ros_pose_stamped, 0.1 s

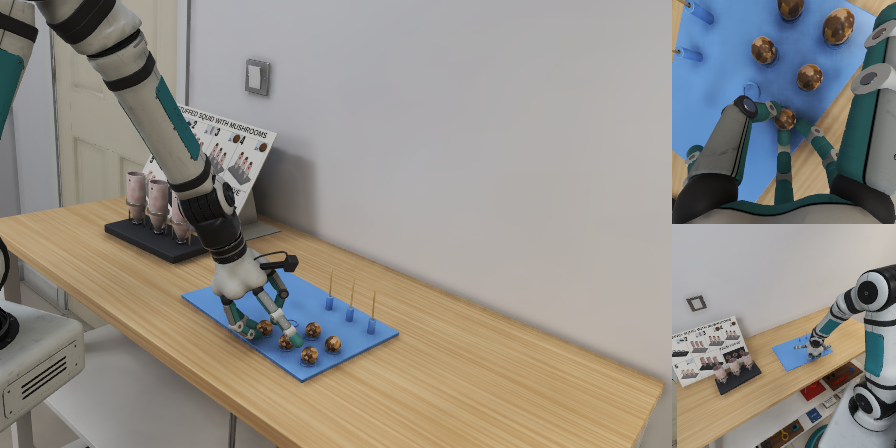R 437 -251 851, 26 -33 -91, -55 72 -42, 25, tips 0 -20 147, 113 -36 129, 13 17 147, -12 16 148, -113 -37 129. Base. Camera -403 -588 1372, 91 24 -34, 30 -95 11
pose: {position: {x: 0.4374, y: -0.2511, z: 0.8510}, orientation: {x: -0.316, y: 0.924, z: -0.203, w: 0.073}}
gripper: {position: 0.0254}
thumb: {thumb_x: 0.0000, thumb_y: -0.0201, thumb_z: 0.1471}
index: {index_x: 0.1126, index_y: -0.0364, index_z: 0.1295}
middle: {middle_x: 0.0129, middle_y: 0.0175, middle_z: 0.1470}
ring: {ring_x: -0.0118, ring_y: 0.0165, ring_z: 0.1475}
little: {little_x: -0.1127, little_y: -0.0369, little_z: 0.1291}
base: {forward: 0.0000, left: 0.0000, turn_left: 0.000}

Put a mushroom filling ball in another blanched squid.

pose: {position: {x: 0.4373, y: -0.2508, z: 0.8511}, orientation: {x: -0.316, y: 0.924, z: -0.203, w: 0.072}}
gripper: {position: 0.0084}
thumb: {thumb_x: 0.0000, thumb_y: -0.0154, thumb_z: 0.1468}
index: {index_x: 0.1126, index_y: -0.0363, index_z: 0.1296}
middle: {middle_x: 0.0111, middle_y: 0.0153, middle_z: 0.1461}
ring: {ring_x: -0.0090, ring_y: 0.0127, ring_z: 0.1467}
little: {little_x: -0.1126, little_y: -0.0369, little_z: 0.1292}
base: {forward: -0.0001, left: 0.0002, turn_left: 0.000}
